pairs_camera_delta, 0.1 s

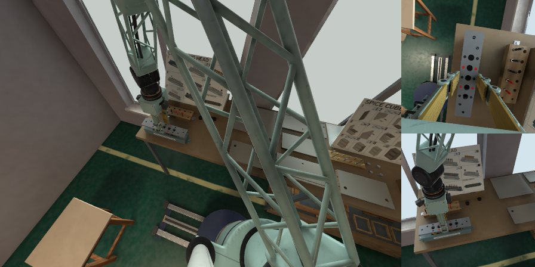R -216 -47 840, -1 54 84, 32 -80 51, 55. Base. Camera 781, 0 -55 -84

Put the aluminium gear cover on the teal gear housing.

position x=+0 y=+4 z=+6 grip=-10 | base forward=+0 left=+0 turn_left=+0.0
